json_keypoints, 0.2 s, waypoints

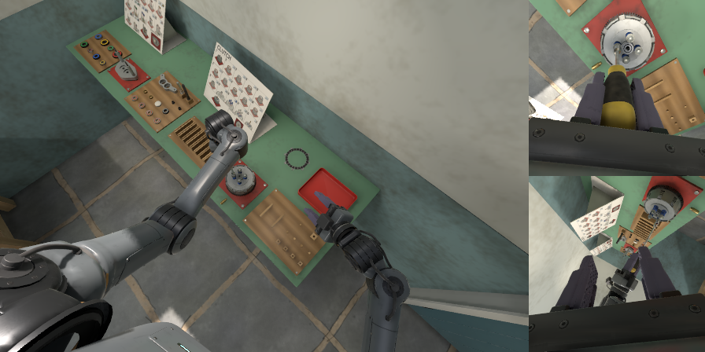R 467 6 1133, 45 72 -54, -79 4 -61, 52. L 498 360 1039, -1 1 -100, 49 -87 -1, 31. Base. Head 31 67. Camera 210 30 1837, 34 20 -92, 52 -86 0
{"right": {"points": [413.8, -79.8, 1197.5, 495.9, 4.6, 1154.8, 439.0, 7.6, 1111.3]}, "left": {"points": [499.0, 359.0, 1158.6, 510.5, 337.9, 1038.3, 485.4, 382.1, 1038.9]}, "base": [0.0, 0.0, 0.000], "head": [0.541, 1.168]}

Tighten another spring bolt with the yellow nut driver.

{"right": {"points": [413.4, -79.6, 1197.4, 495.7, 4.7, 1154.9, 438.9, 7.7, 1111.4]}, "left": {"points": [499.2, 358.7, 1155.6, 503.0, 351.2, 1035.5, 493.1, 368.6, 1035.7]}, "base": [0.0, 0.1, 0.000], "head": [0.539, 1.168]}
